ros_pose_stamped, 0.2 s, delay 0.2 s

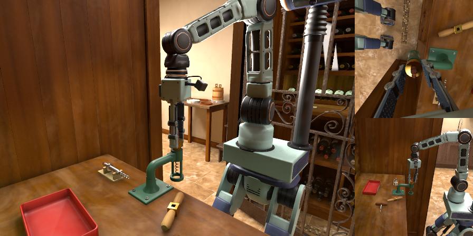R 392 -85 131, 1 0 -100, 91 42 0, 39. Base. Camera 821 350 338, -69 -69 -23, -71 71 0
pose: {position: {x: 0.3919, y: -0.0855, z: 0.1312}, orientation: {x: 0.539, y: 0.842, z: 0.001, w: 0.003}}
gripper: {position: 0.0389}
base: {forward: 0.0000, left: 0.0000, turn_left: 0.000}

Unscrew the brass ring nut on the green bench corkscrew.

pose: {position: {x: 0.3927, y: -0.0862, z: 0.1312}, orientation: {x: 0.112, y: 0.994, z: 0.000, w: 0.006}}
gripper: {position: 0.0276}
